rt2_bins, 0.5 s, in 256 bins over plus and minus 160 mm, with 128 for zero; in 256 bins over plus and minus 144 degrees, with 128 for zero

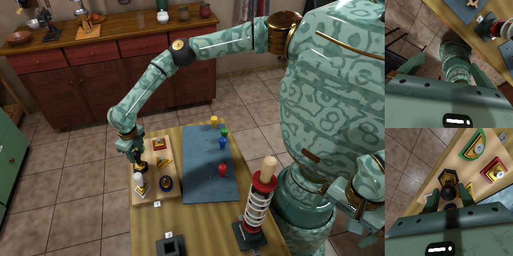R 527 -469 101, 0 0 -100, -90 -44 0, 46. L 282 157 220, 4 0 -100, 0 -100 0, 110. Base. Camera 687 140 810, -42 -58 -70, -78 63 -6

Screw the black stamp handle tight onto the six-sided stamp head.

0 128 128 128 128 128 185 149 128 128 128 128 128 128 0 128 128 128
